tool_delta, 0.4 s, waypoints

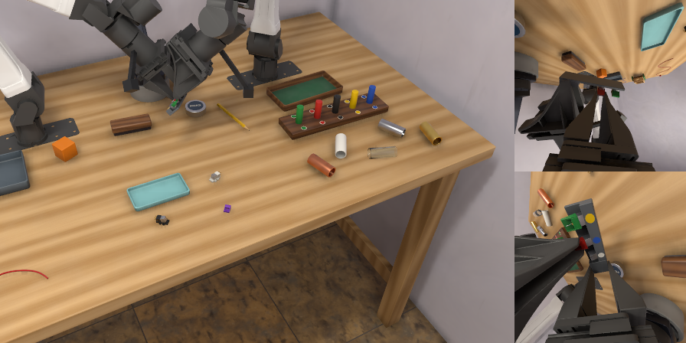R -154 649 935, 63 78 5, -77 63 -12, 25. L -143 618 889, -77 63 -15, -6 -29 -95, 11. Camera 756, 2 68 73, 100 -3 0

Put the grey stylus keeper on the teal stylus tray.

R500498500500500500490 L501500501501500499491
